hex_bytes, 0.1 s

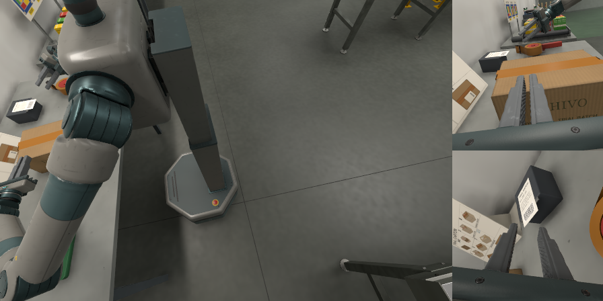R -1079 707 839, -63 41 -66, 21 91 37, 34. L -887 673 347, -33 17 93, 94 0 33, 8. Base. Camera 840, -5 88 48, 100 5 0

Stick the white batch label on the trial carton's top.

7D27FD8B98B888D8E2C71800800800800800800EE2800800800
